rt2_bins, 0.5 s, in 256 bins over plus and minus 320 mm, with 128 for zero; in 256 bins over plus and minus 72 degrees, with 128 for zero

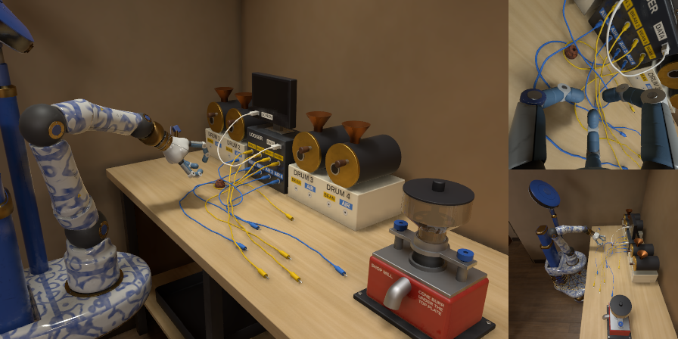R 449 58 117, 76 -3 -65, 20 -94 29, 30, tips 0 -23 132, 20 11 133, -20 12 133. Base. Camera -171 -1165 599, 52 78 -34, 83 -56 -1

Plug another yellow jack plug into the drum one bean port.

0 111 79 127 132 132 77 201 128 128 128 128 128 128 128 128 128 128 128 128
